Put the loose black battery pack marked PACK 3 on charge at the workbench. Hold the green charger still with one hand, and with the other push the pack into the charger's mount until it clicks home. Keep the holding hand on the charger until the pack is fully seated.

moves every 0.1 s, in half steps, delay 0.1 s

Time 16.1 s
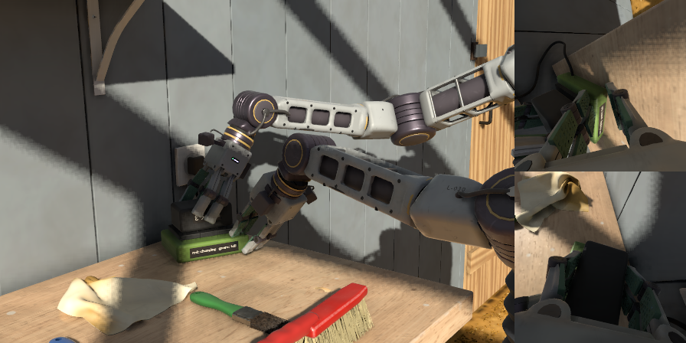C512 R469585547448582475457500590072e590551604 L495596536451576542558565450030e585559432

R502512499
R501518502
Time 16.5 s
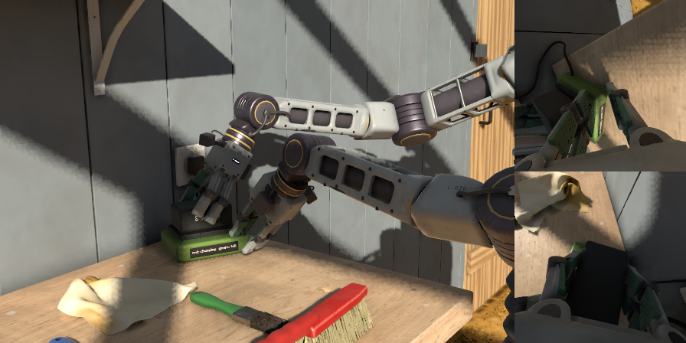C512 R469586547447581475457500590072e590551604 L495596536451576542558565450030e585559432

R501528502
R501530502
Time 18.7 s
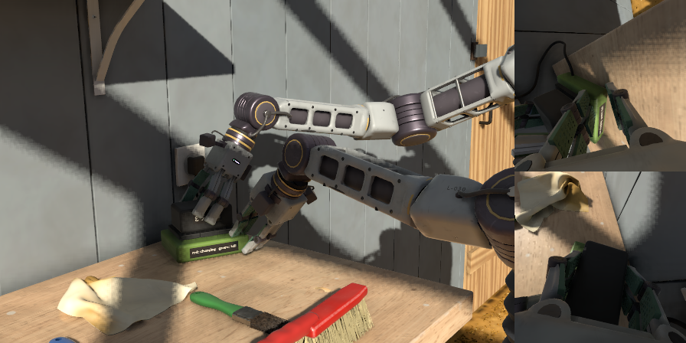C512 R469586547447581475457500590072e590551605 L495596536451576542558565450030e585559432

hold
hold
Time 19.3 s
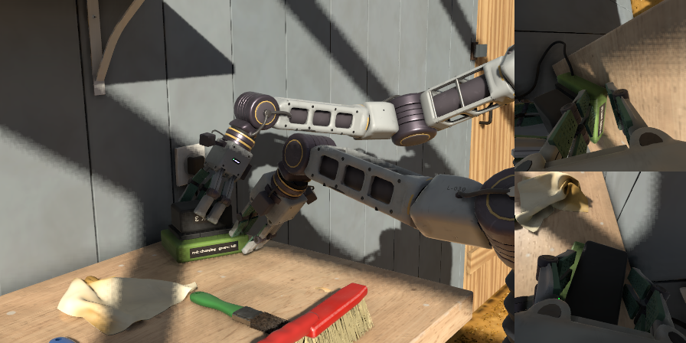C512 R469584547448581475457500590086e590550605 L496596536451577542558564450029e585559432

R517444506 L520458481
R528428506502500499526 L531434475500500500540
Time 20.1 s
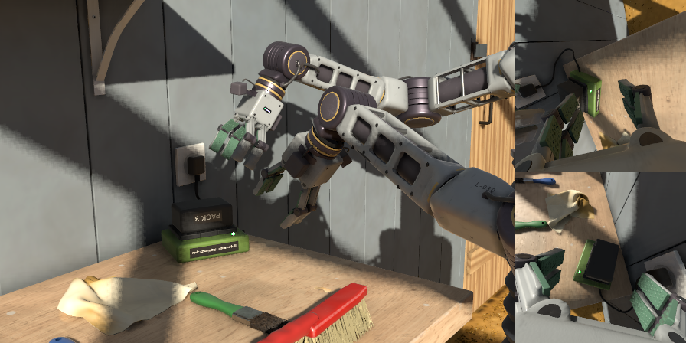C512 R488559552448582476458499591112e599541618 L513574522452577541559563450070e586559413

R520488501 L518486486
R506494500
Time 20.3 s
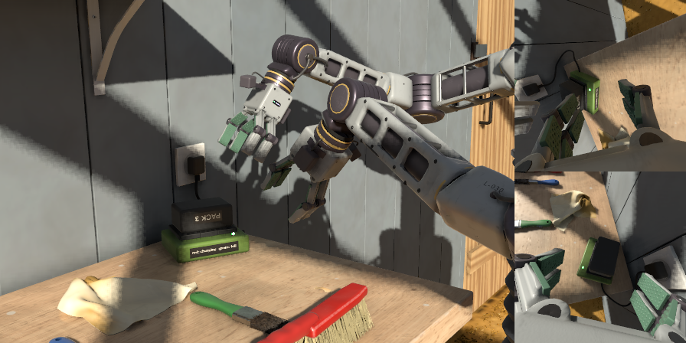C512 R490558552448582476457500590112e601540620 L515573521452577541559563450070e586559412

hold
hold
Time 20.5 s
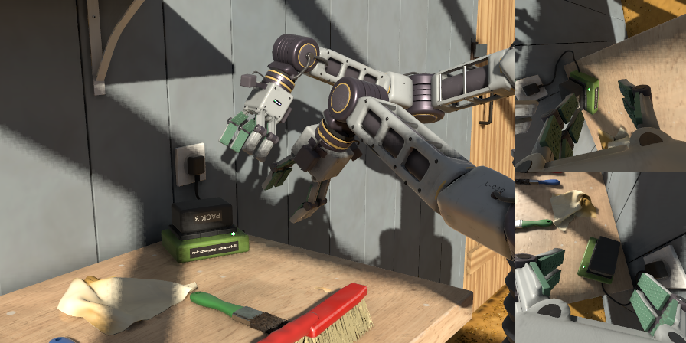C512 R490558552448582476457500590112e601540620 L515573521452578541559563450070e586559412

hold
hold
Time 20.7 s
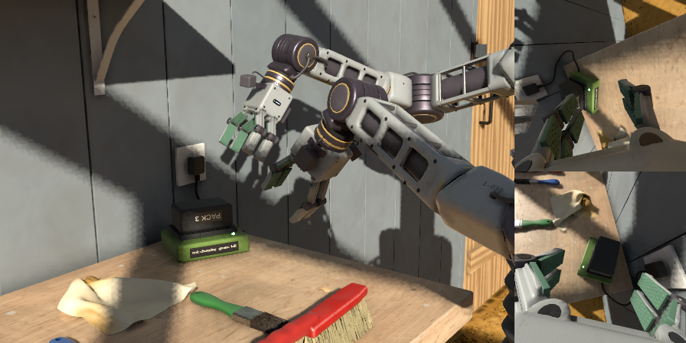C512 R490558552448582476457500590112e601540620 L515573521452578541559563450070e586559412

hold
hold
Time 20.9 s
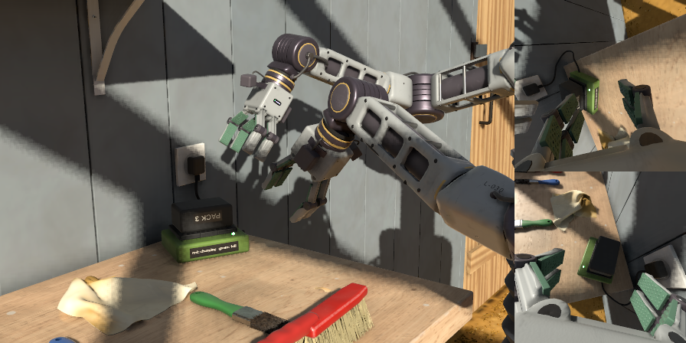C512 R490558552448582476457500590112e601540620 L515573521452578541559563450070e586559412

L501496497
hold
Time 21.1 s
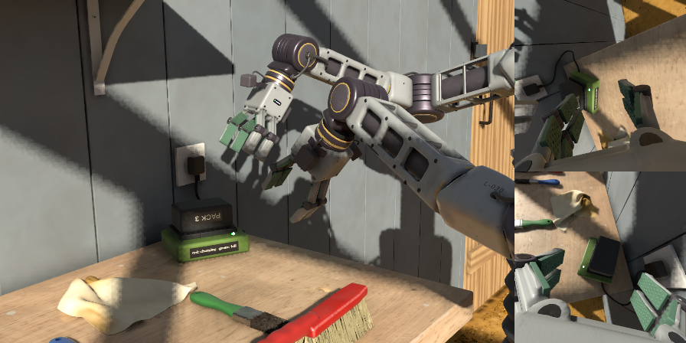C512 R490558552448582476457500590112e601540620 L515573521452578541559563450070e586559412

hold
hold
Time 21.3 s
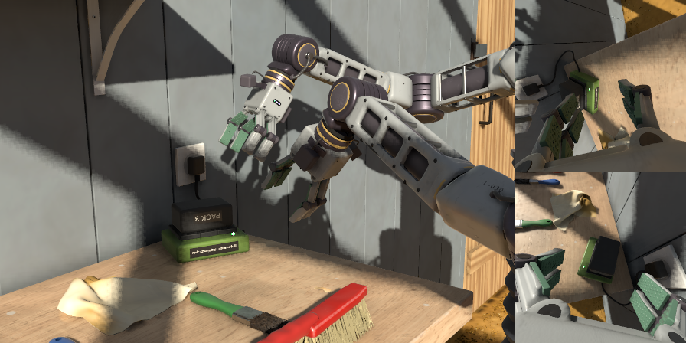C512 R490558552448582476457500590112e601540620 L515573521452578541559563450070e586559412

done
